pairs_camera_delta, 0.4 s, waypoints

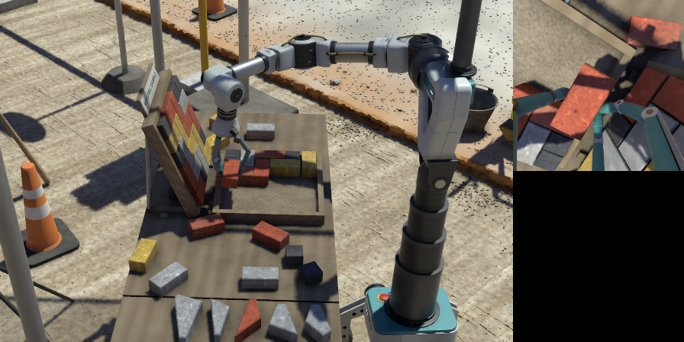R -108 -2 2297, -9 81 58, -100 -9 -2, 31, tips 0 -55 200, 5 2 198, -5 2 198. Base. Camera 2288, 0 -82 -58

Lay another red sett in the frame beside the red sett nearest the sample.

position x=+0 y=+33 z=+23 rotation rx=+0.5 ry=+0.0 rz=+0.0 grip=-1 thumb thumb_x=+0 thumb_y=+22 thumb_z=-2 index index_x=-12 index_y=-15 index_z=-8 middle middle_x=+12 middle_y=-14 middle_z=-7 | base forward=+0 left=+0 turn_left=+0.0
